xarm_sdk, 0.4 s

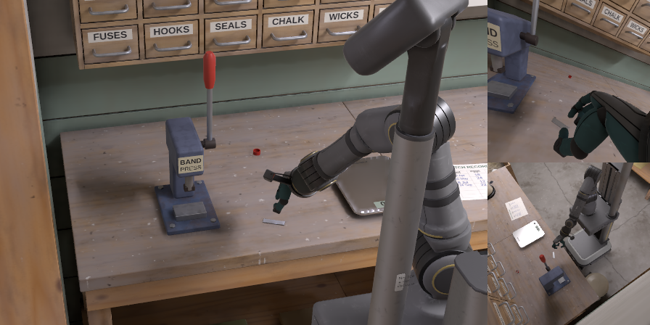R 445 182 90, 16 36 -92, 92 -39 1, 12, tips 14 22 90, 14 57 92, 5 36 62. Camera -893 619 1115, 81 -22 -55, -25 -97 2
arm.set_servo_cartesian([444.8, 181.8, 89.7, 179.7, -23.4, 67.2])
arm.set_gripper_position(128)
arm.move_thumb(14.2, 21.9, 90.3)
arm.move_index(14.5, 57.1, 91.8)
arm.move_middle(5.1, 36.3, 62.2)

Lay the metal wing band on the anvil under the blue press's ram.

arm.set_servo_cartesian([458.5, 173.4, 64.5, 179.7, -23.8, 66.2])
arm.set_gripper_position(130)
arm.move_thumb(14.2, 22.2, 89.8)
arm.move_index(14.7, 57.5, 91.1)
